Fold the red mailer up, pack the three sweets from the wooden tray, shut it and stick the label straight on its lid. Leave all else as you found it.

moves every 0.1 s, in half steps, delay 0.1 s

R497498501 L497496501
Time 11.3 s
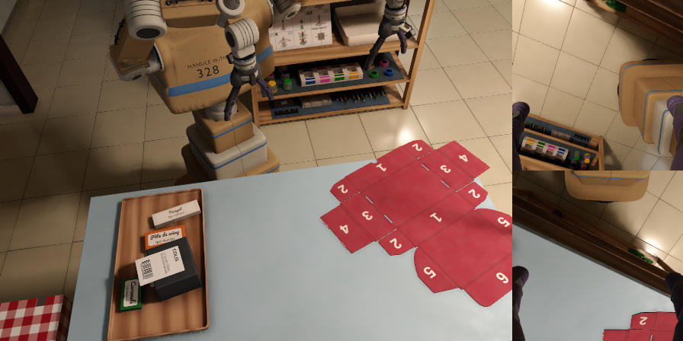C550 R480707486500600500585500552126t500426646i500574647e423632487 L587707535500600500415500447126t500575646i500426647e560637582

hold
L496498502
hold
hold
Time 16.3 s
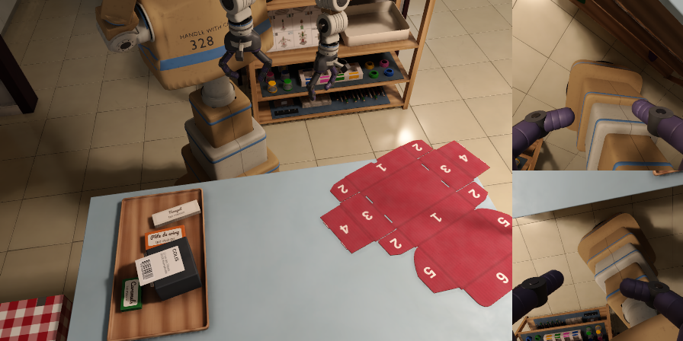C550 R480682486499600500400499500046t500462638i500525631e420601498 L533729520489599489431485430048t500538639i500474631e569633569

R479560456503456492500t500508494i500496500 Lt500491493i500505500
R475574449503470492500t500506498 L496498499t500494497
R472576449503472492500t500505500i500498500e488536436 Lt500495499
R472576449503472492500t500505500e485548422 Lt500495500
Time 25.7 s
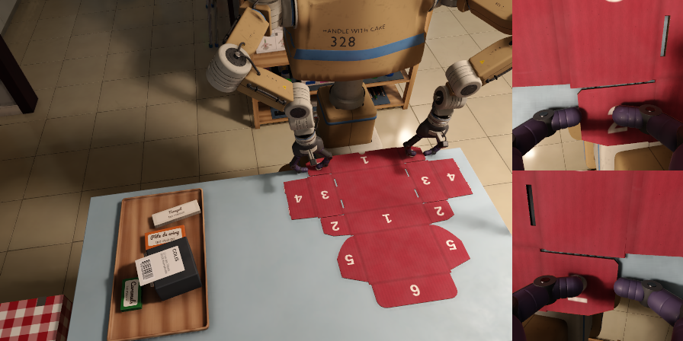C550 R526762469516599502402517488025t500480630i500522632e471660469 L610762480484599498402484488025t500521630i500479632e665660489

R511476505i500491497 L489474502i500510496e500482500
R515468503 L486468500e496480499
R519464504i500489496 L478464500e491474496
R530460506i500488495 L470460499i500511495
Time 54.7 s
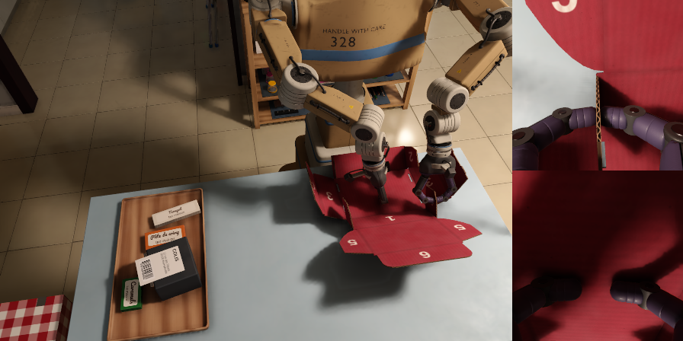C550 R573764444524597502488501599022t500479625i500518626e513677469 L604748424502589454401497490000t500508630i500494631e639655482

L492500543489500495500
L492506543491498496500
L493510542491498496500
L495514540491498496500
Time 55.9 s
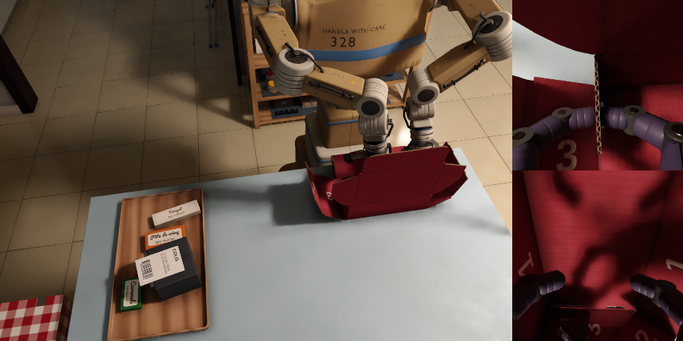C550 R569743445518598503488499599060t500462640i500539641e511663467 L602751438508580441401501488000t500508630i500494630e635657482

R429450495503500517500e482432505 Le506506499
R409480488503500521500e481450504
R399510484503500521500e474482499
R409522484503500517500t500498501
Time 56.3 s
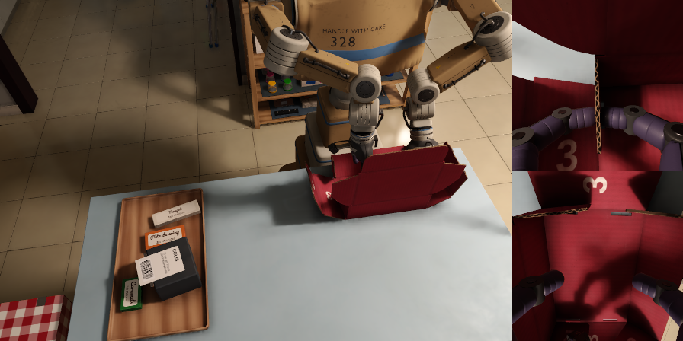C550 R553735443506600504489496599062t500461640i500540641e506649468 L602752438508580441401501488000t500508629i500494630e635657482

R442520492502500511500
R479506498
hold
R502498504
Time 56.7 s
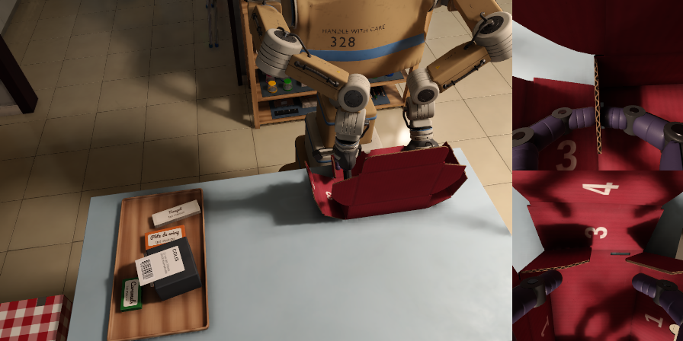C550 R543739441500600505489494599064t500459641i500540641e502649467 L602751438508580441401501488000t500508629i500494630e635657482

hold
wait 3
R499500504
hold
R501498503
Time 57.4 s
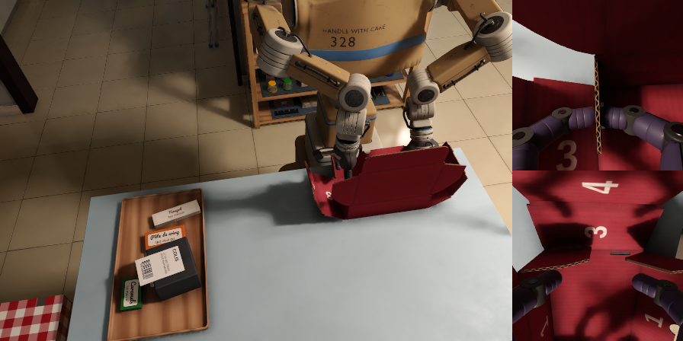C550 R543739441499600505489495599064t500459641i500540641e502649467 L602751438508580441401501488000t500508629i500494630e635657482

hold
R499502502
R496510499502498501500
R496516499504498501500
R497516501507498500500
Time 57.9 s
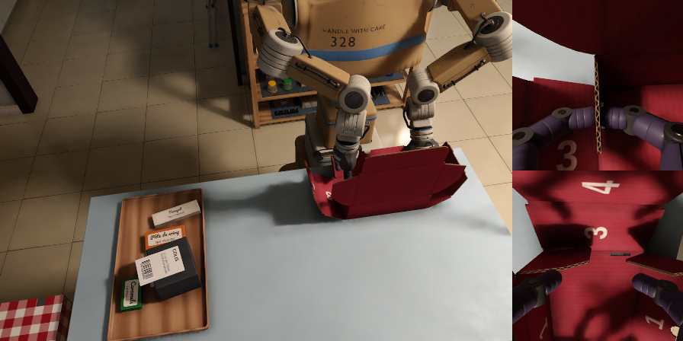C550 R543740441499600506489494599064t500459641i500540641e503650467 L602751438508580441401501488000t500508629i500494630e635657482

R497512501515500503500 Li500512492
R497506501525500505500
R501502498525500503500 Lt500497498i500507496
Rt500496502 Lt500500499i500501500
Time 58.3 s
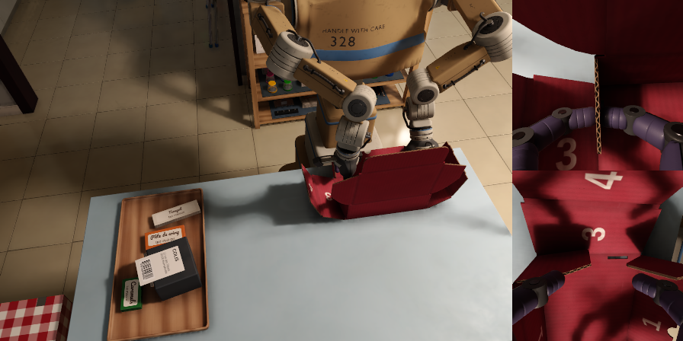C550 R542742440497599516488483598061t500462639i500540641e511653468 L602752438508580441401502488000t500508629i500494630e635658482

Rt500495502 Lt500502500i500498500
Rt500493502 Lt500504500i500496500
Lt500510501i500488500
Rt500492502 Lt500512501i500486500
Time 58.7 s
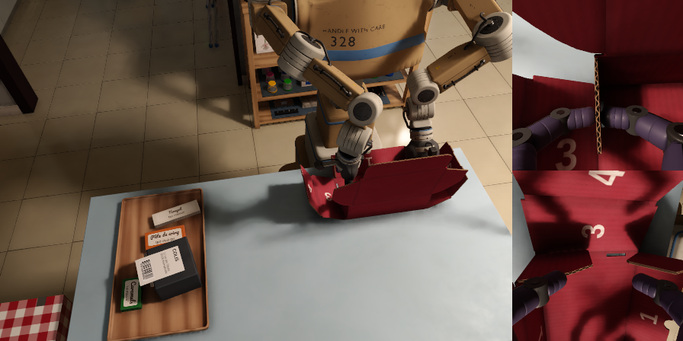C550 R543741439498598520488480597059t500464640i500540641e516655469 L602752438508580441401502488002t500511629i500492630e635658482

Rt500491502 Lt500507500i500491500
Rt500490503
Rt500489503
Rt500489503
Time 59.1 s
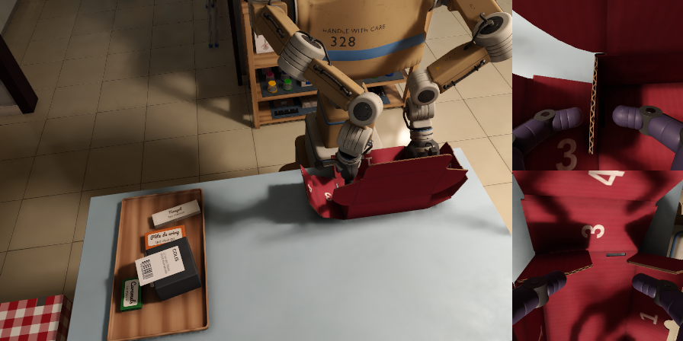C550 R543741439498598520488480597060t500463640i500540641e516655469 L602752438508580441401502488024t500521630i500480630e635658482

Rt500488502
Rt500487502
hold
Rt500486502
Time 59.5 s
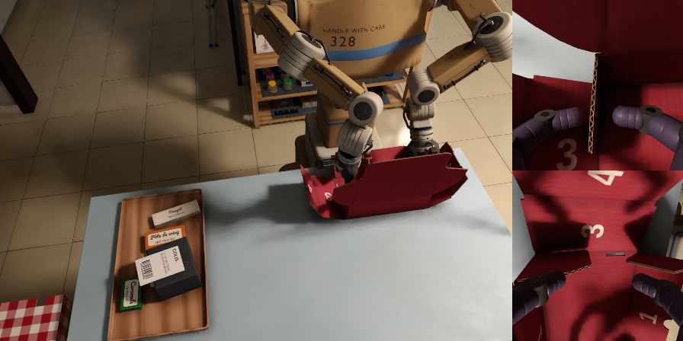C550 R543741439498598520488480597061t500463640i500540641e516654469 L602752438508580441401502488024t500521630i500480630e635658482

Rt500486502 L498478513504500501500
Rt500485502 L496442534509500501500
L495428553517500504500
Rt500484502 L494440566523500506500
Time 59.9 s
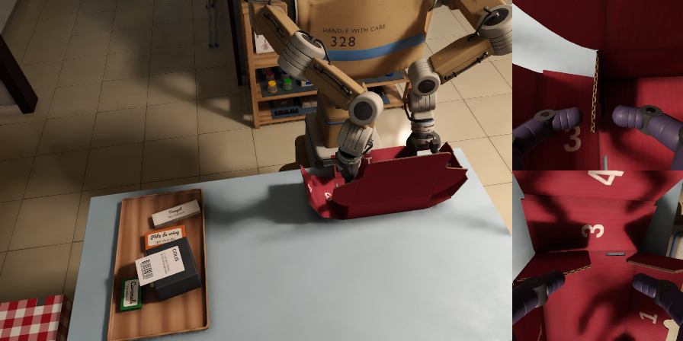C550 R543741439498598520488480597061t500462640i500540641e516654469 L602745443507583445401501488024t500521630i500480630e636653482

L495464574530500506500
Rt500484502 L496482584534500507500
L496498580534502507500
L496510563530502506500
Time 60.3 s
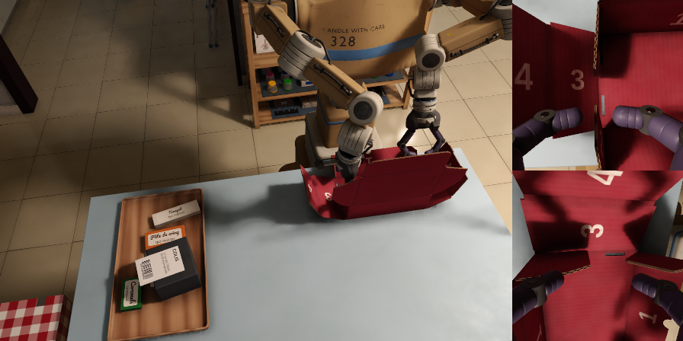C550 R543741439498598520488480597062t500461640i500540641e516654469 L601739459503593463401499489024t500521630i500480630e642645484

L495528540521500505500
L497546512
L499544497
L498524496
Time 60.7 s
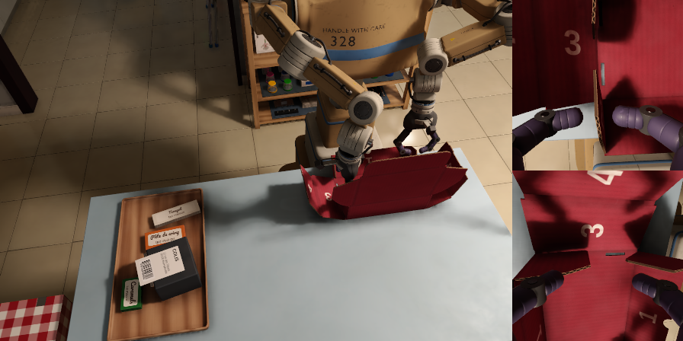C550 R543741439498598520488480597062t500461640i500540641e516654469 L601746466500597475401497489024t500521630i500480630e645649484

hold
Rt500484502 L499496502500500500500
Lt500493500i500505500
L500498500
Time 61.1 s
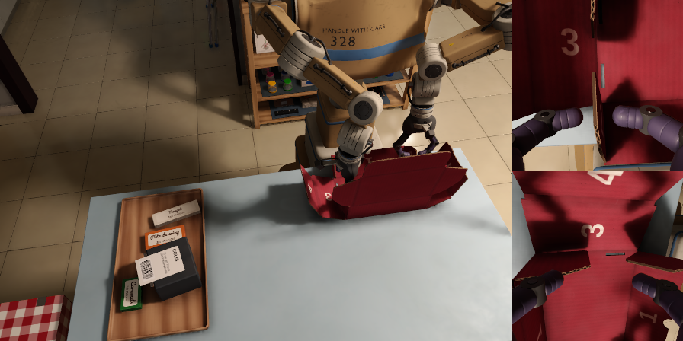C550 R543741439498598520488480597062t500461640i500540641e516654469 L600748465500597475401497489024t500521630i500480630e645651483

Li500505500
Lt500497500i500505500
Li500505500
Lt500498500i500505500
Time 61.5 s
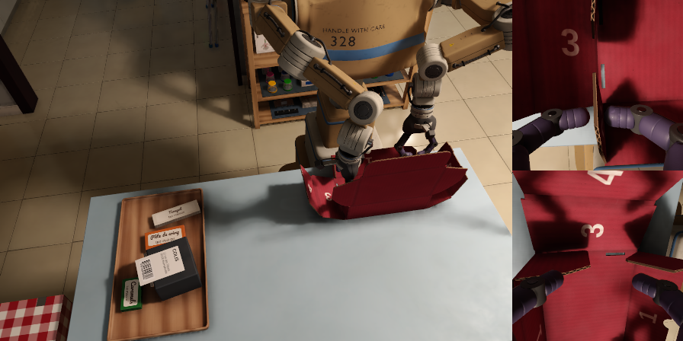C550 R543741439498598520488480597062t500461640i500540641e516654469 L601748465500597475401497489010t500513630i500486631e645651483

Lt500497500i500505500
Lt500496500i500505500
Lt500496500i500505500
Lt500496500i500504500
